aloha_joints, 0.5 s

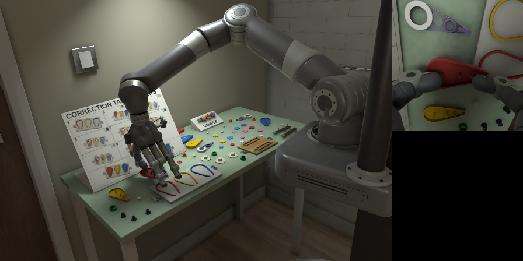R joints 17 61 64 96 -78 78 -136, 563 246 48, -8 1 -100, -100 5 8, 38, tips 0 -32 158, 30 105 171, 0 29 160, -30 105 171. Torso joints 674. Base. Camera -177 801 569, 63 -67 -39, -75 -66 -7
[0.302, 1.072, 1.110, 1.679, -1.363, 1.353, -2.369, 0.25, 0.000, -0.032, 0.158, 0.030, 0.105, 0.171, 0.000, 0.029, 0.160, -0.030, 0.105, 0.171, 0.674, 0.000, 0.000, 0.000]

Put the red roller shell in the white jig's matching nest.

[0.363, 1.015, 1.177, 1.936, -1.377, 1.253, -2.070, 0.15, 0.000, -0.030, 0.157, 0.030, 0.101, 0.173, 0.000, 0.024, 0.158, -0.030, 0.101, 0.173, 0.674, 0.000, 0.000, 0.000]
